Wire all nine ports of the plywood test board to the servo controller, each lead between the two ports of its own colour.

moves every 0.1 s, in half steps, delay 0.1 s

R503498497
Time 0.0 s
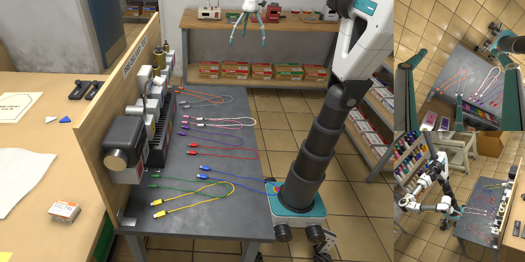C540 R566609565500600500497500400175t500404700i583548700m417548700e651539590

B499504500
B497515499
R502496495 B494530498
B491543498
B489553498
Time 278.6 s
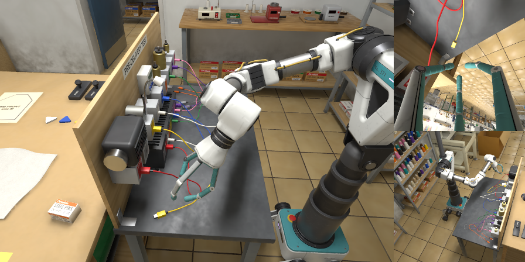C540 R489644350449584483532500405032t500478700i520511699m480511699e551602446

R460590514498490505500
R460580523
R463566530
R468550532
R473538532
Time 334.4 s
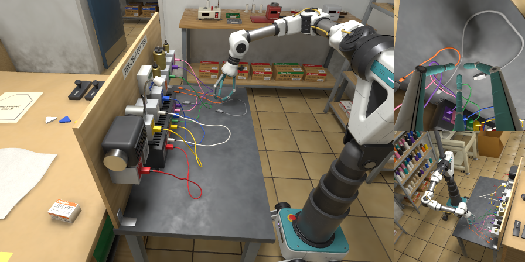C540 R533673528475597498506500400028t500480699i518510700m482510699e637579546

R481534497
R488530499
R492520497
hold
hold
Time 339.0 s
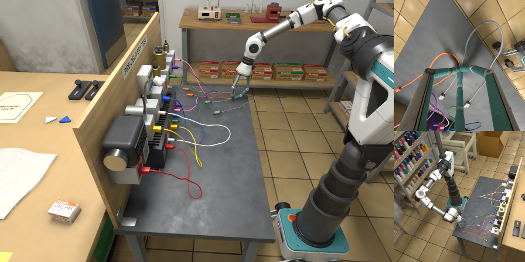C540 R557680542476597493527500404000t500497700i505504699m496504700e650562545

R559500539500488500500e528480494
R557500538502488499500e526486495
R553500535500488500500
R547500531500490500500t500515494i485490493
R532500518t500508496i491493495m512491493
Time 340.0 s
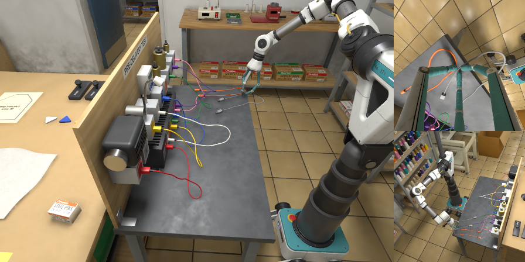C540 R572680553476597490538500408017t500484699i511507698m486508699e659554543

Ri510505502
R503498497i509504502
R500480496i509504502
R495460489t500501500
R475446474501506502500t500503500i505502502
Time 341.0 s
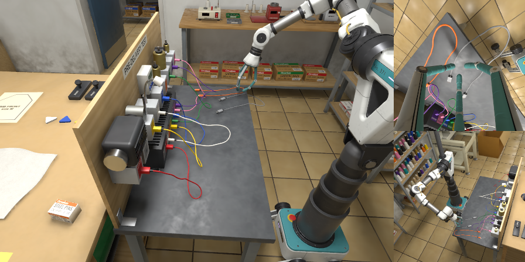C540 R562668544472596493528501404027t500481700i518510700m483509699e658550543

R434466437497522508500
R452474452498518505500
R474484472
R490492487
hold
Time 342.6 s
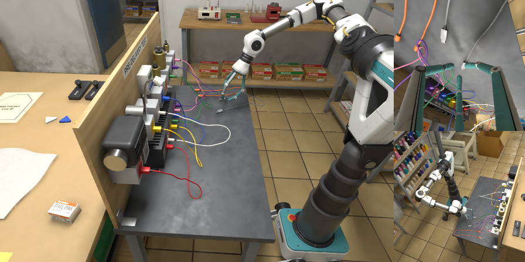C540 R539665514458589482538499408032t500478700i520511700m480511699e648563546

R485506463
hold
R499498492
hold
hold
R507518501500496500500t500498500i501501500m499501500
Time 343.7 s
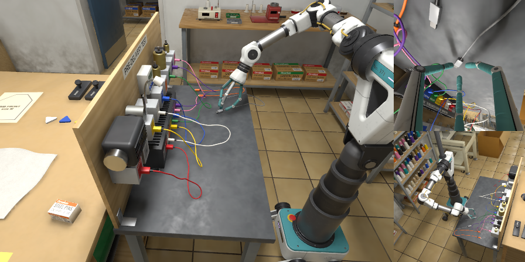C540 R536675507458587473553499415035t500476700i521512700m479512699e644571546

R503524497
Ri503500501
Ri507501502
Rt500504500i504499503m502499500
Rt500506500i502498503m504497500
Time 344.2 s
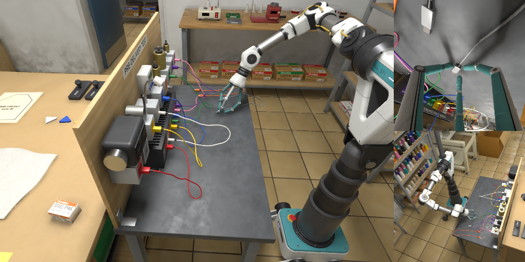C540 R537680507458587473553499415031t500476700i513510697m479512699e643573546

Rt500506500
Rt500506499i501498502m504498500
Rt500501499i505500502m504498500
Rm504498500
Rm504498500
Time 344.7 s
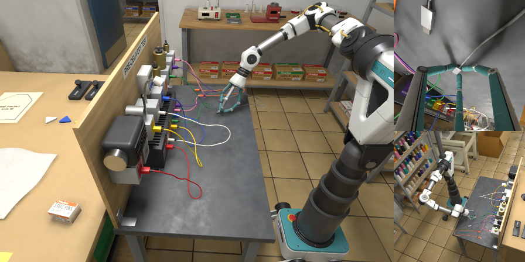C540 R537680508458587473553499415019t500482700i509509698m485509699e643574546

Rm504498500
Ri504500502m500499500
Rt500509497i493493498m510494496
Rt500519493i482487492m521487490
Rt500525490i475483487m529483485
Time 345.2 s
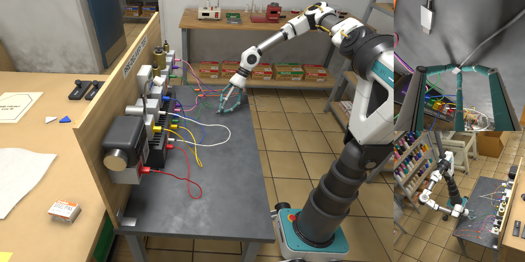C540 R537680507458587473553499415016t500482699i509508698m489507699e643574546

Ri477483488m522483488
Rt500517494i489487494m509487495
Rt500516495i490486494m508486495
Rt500517495
Ri491486495m508486495
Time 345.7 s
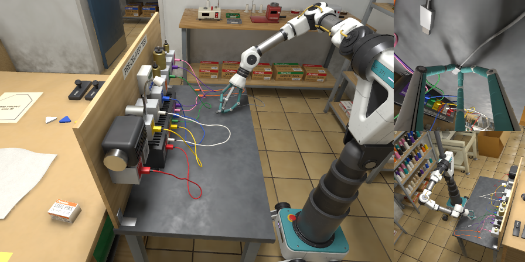C540 R537680507458587473553499415010t500483698i504507696m495507697e643574546

hold
R501496497t500519494i491486495m507485495
R506480495
R510460489i492485494m507485495
R517448470503506501500
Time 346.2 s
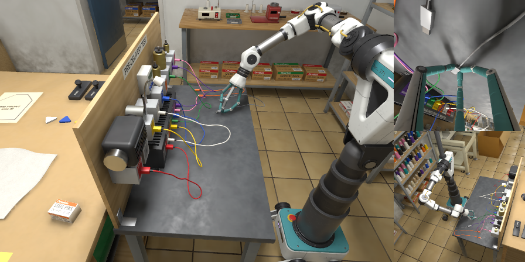C540 R537680507458587473553499415010t500482699i504506697m494505697e643573547

R522448446502512499500
R526454416502522499500t500521493i493486495m506486496
R527458389499532498500
R528460373500536500500t500522492i492484494m506484495
R526462368500540500500
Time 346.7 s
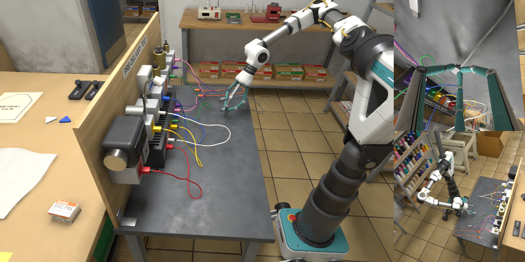C540 R541669495455587479542500409010t500481699i504506696m494505697e645568546

R519468366500540500500t500524491i490482492m509482493
R512472367500540500500t500526490i487481491m512481492
R506476368500532500500i486480490m513480491e390632471
R503478367502524499500t500519493i495485495m503485496e371634453
R499484367502518499500i496485496m502486497e360632429
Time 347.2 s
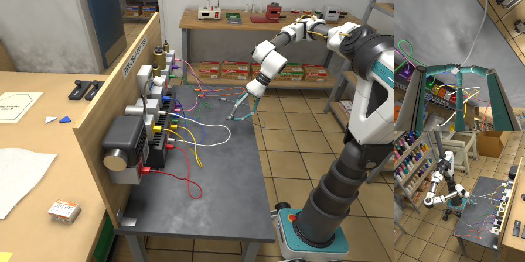C540 R545663466451587492515500401009t500481699i504505696m494504697e630589544

R494490365502516499500e355628408
R489494364500516500500t500523492i496485495e359618386
R487496365500516500500e367602371
R485498364500514500500e377584360
R479498367503514501500t500522493m503487497e390566354
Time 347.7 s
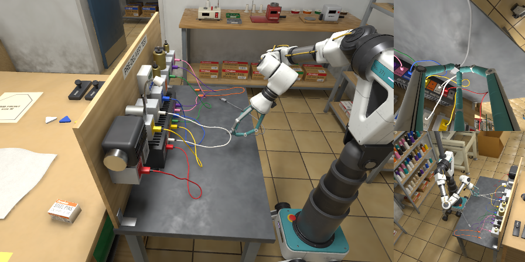C540 R543661437451587499502500400010t500480699i504505696m494503697e597618522

R467498370503512501500e405548358
R454500378501512502500t500520494i488491494m516491492e421532369
R437502395e439516394
R420504411e451502417
R405506431
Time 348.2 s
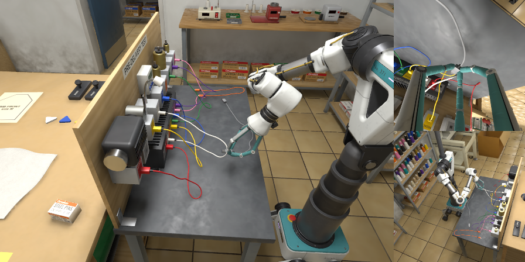C540 R534662410451587504492501400009t500481699i504506696m496505697e575628490

R396506446t500520494i486488493m515488492
R392508461t500522492i483487491m518486490
R392508470t500525491i480485489m521485488
R398508483t500526491i479484489m523484488
R402508496
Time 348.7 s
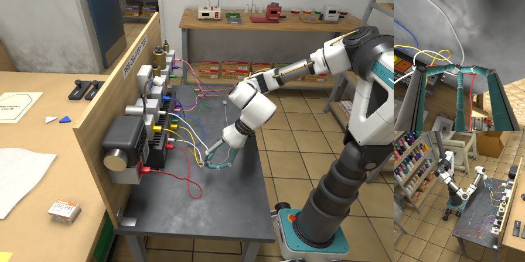C540 R511664398451587505492501400009t500482699i504507696m496506697e567626478

R411508516
R421508538t500523492i482485490m520485489
R449504571t500518495i487488494m514488493
R476504592
R489512582t500518494
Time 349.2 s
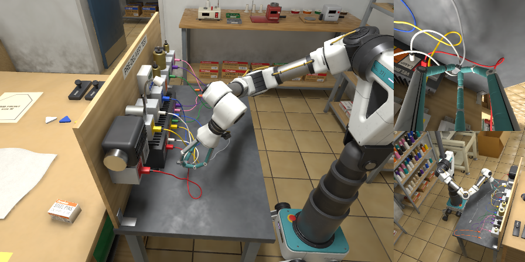C540 R491666403451587504492501400009t500482699i504507697m496506697e565623479

R485520555t500519494
R487518524
R493510508
hold
hold
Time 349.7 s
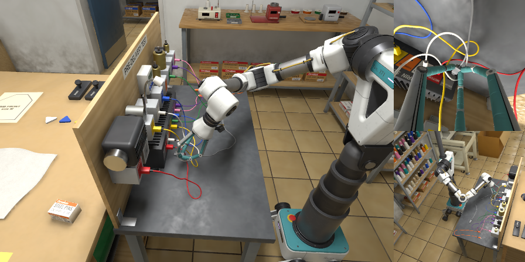C540 R488669415451587504493500400010t500482699i505507697m496506697e569623487

hold
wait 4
R521484493500500496500
R539472485499500492500
R556458479500500489500e491486500
R566456477500500489500e490486498
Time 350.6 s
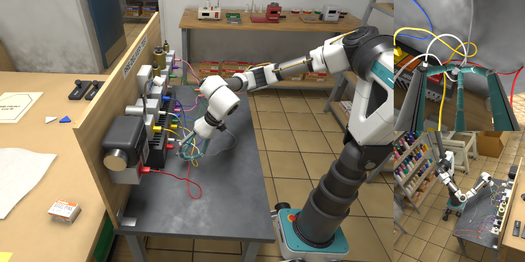C540 R491667414452588504492500400010t500482699i505507697m496506697e569623487

R576458479501500487500
R585462484501500487500
R596468489500500485500t500520493i485487492m516487492
R609474493499500483500t500519494i486488493m515487493e499484518
R617480496500500480500t500521493i483486492m518486491e498482521
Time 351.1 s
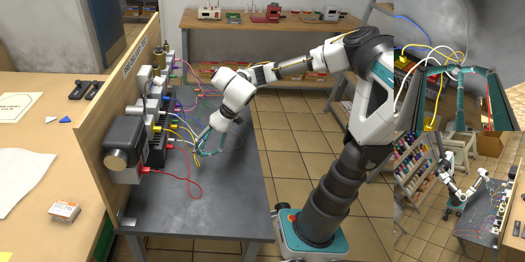C540 R509659411461592503493500400010t500482699i504507697m496506697e568621487

R618482499501500482500t500524492i480484490m521484489e496476521
R617484497500500480500t500526490i478483488m523482487e497482519
R612484500499500483500e497476517
R594486499500500485500t500526490e493472519
R574490499501500487500e492468517
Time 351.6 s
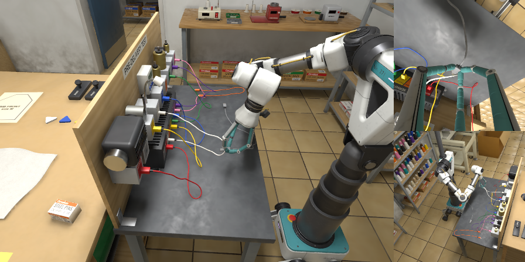C540 R535656410473596502493501400009t500483699i504507697m496506697e567617491

R543492498e494476511
R521496497t500519494i486487493m515487492
hold
hold
hold
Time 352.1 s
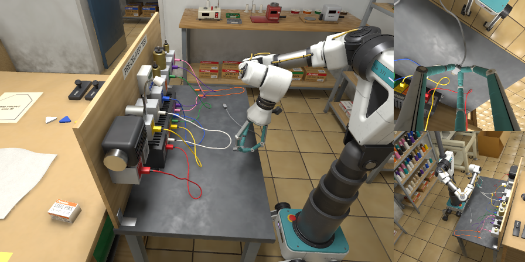C540 R545655410478598503493501400010t500482699i504507697m496506697e566613492

hold
hold
hold
hold
hold
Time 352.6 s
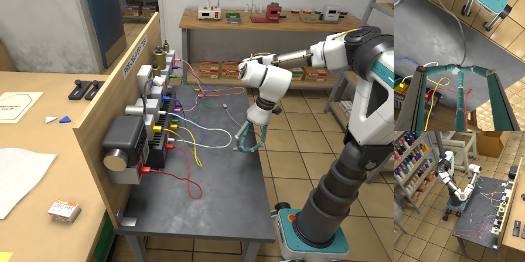C540 R545655410479598503493501400010t500482699i504507697m496506697e566613492

hold
hold
R500498496
R489502481500500504500
R475506463500500511500
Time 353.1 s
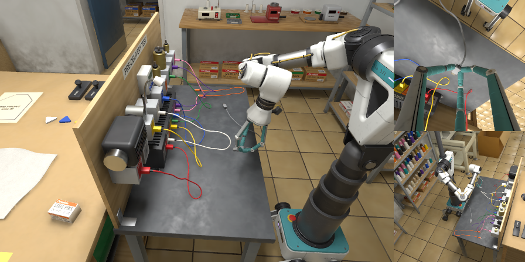C540 R545655410479598503493501400010t500482699i504507697m496506697e566613492

R458510446500500515500
R446512439502500519500
R431516444501500522500
R418520454501500522500
R405524470500502524500t500521493i484487492m516486492
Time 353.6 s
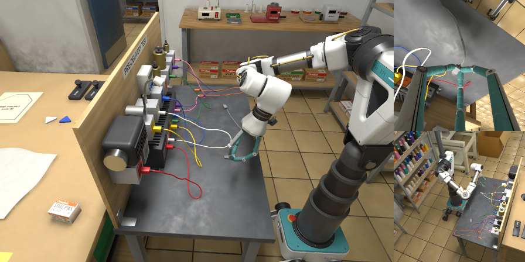C540 R534657400468595503493501400010t500482699i504507697m496506697e562613483

R400526484500500524500t500523492i482485490m519485490
R399526495499500522500t500525490i479483488m522483487
R400522501500500520500t500526490i477483487m523482486e499492507
R402518507
R405514512m523482487
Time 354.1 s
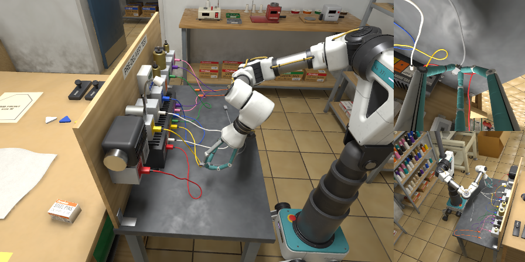C540 R511663396453588504492500400009t500483699i504507697m496507697e560613480

R413510526t500523492i482485490m519484489
R425508543t500519494i486487493m515487492
R450506569
R473506587
R482514576
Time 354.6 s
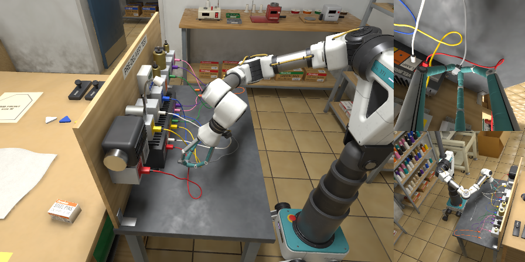C540 R492666404451587504492500400010t500483699i504507697m496507697e561611484

R481520550
R483516521
R492508506
R499500498501500502500
hold
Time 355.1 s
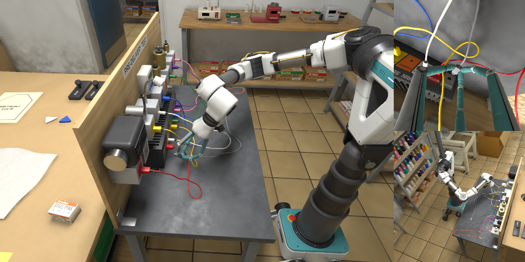C540 R488669415451587504492500400010t500483699i504507697m496507697e565611492

hold
R488498499506496499500
R476498500511494500500
R469496499513494499500
R471498498511496500500
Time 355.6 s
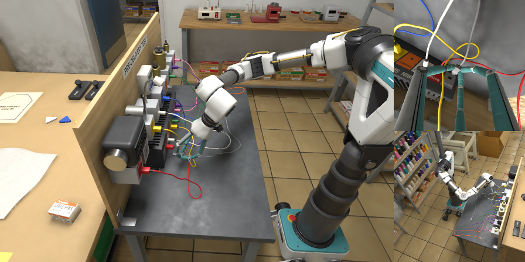C540 R486669416451587506494503400010t500483699i504507697m496507697e564610490

R471496500
R474498501e490488493
R476496500e493490494
R478496501
R486496498
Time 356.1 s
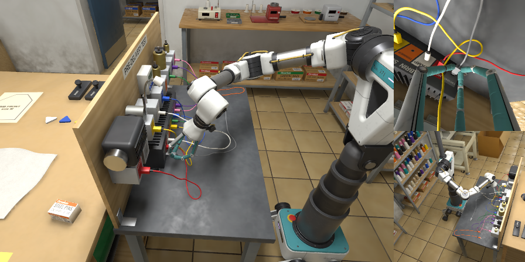C540 R480670416451587509496508400010t500483699i504507697m496507697e561608486

hold
Rt500522493i483486491m517485491
Rt500524491i480484489m520484488
Rt500526490i477482487m523482487
Rt500530488i473480484m527480484
R491496500t500532487i471479482m529478482
R487496499i470478482m530478481
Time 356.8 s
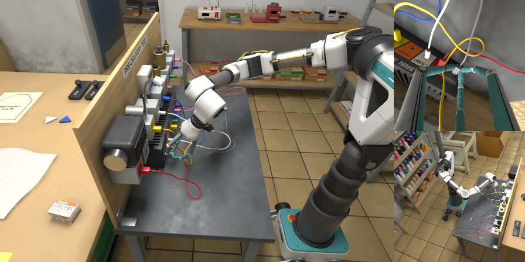C540 R478669416451587509496508400009t500483699i504507697m497507697e560608486

R480496500t500532487
R478498501
R482498499
hold
hold
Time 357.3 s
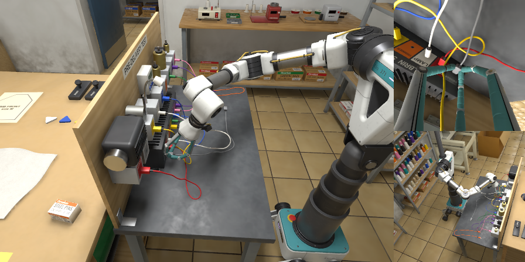C540 R477669416452587509495507400009t500483699i505507697m498507696e560608485

R497498499t500530488i472480484m526480484
R506498499t500527490i475482486m523481487
Rt500521493i483486491m515486492
R505498498500498500500t500508498i499495499m499495499
Rt500499500i511502502m488502502
Rt500498500i512503502m486503502
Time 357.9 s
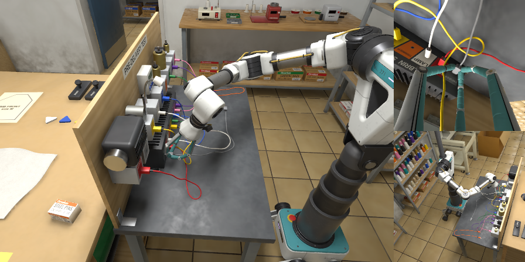C540 R477669416451587509496507400010t500482699i505507697m496507697e560608485

Rt500499500i513502502m486503502
R504498498499500498500m493502501
R513498501491502491500i501500501m497501501
R521498502484504483500t500500501i498500500
R521498502486504484500m501500500
